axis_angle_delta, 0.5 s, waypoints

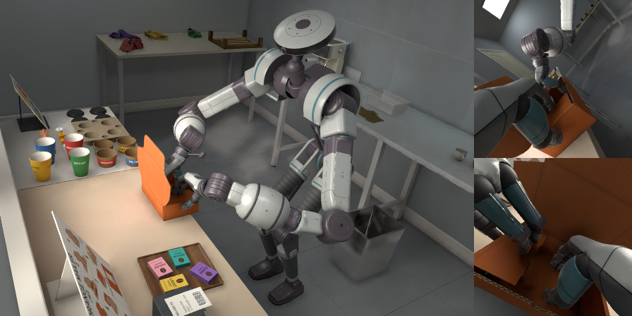R 680 -38 773, 2 11 -99, 100 0 2, 51, tips 21 23 152, 29 96 154, 6 93 153. L 674 86 825, 32 -37 -87, 8 93 -37, 50, tips 21 -23 153, 30 -95 155, 6 -92 155. Base. Camera 1297 1310 1784, -50 -72 -48, -85 52 11

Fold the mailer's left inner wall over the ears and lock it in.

right position: 0.1 -0.1 -2.0; rotation: 0.17 -0.99 0.02 1.3; gripper: 5.5; thumb: 0.1 -0.2 0.1; index: 0.0 0.0 0.0; middle: 0.0 0.3 0.1
left position: 0.7 0.0 -1.3; rotation: 0.99 -0.14 0.04 6.3; gripper: 4.8; thumb: 0.0 0.0 0.0; index: 0.0 0.3 0.0; middle: 0.0 0.0 0.0
base: 0.0 0.0 0.0
